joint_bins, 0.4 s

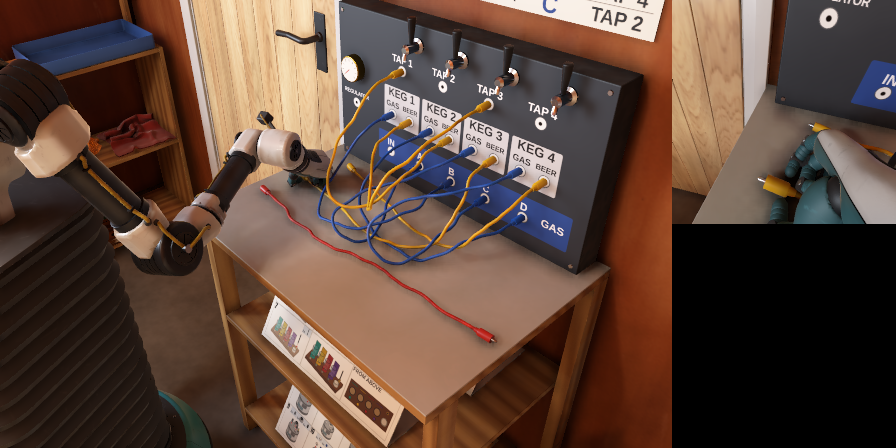R joints 17 19 93 17 -61 43, 572 -327 -4, 25 38 -89, 84 -54 1, 14, tips 18 27 106, 17 68 108, 6 44 74, -10 40 66, -21 39 59. Torso joints 296. Base. Camera -508 -947 754, 73 37 -58, 43 -90 -4

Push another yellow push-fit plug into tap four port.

128 128 129 128 127 128 22 128 131 129 129 123 128 128 128 128 128 128 128 128 128 128 128 128 128 128
